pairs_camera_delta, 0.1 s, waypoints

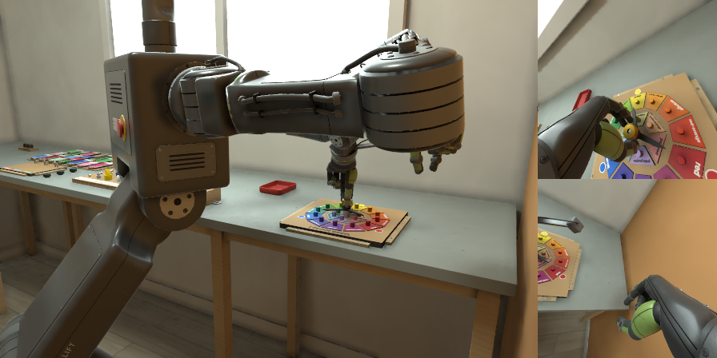R 297 -26 755, 1 97 24, 87 -13 48, 13, tips 15 27 124, 15 67 125, 7 44 74, -10 40 66, -22 39 60. L 212 56 1090, 1 98 22, -15 22 -96, 31, tips 15 -24 124, 24 -69 126, 6 -70 125, -10 -40 66, -21 -39 59. Base. Camera 372, 0 -97 -23

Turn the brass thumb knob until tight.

R: position x=+0 y=+0 z=+0 rotation rx=+0.0 ry=-0.3 rz=-0.2 grip=-1 thumb thumb_x=+0 thumb_y=+0 thumb_z=+0 index index_x=+0 index_y=-1 index_z=+0 middle middle_x=+0 middle_y=+0 middle_z=+0 ring ring_x=+0 ring_y=+0 ring_z=+0 little little_x=+0 little_y=+0 little_z=+0 | L: position x=-1 y=-2 z=+0 rotation rx=-0.2 ry=-12.9 rz=-2.5 grip=-4 thumb thumb_x=+0 thumb_y=-3 thumb_z=+0 index index_x=+0 index_y=+3 index_z=+0 middle middle_x=+0 middle_y=+1 middle_z=+0 ring ring_x=+0 ring_y=+0 ring_z=+0 little little_x=+0 little_y=+0 little_z=+0 | base forward=+0 left=+0 turn_left=+0.0
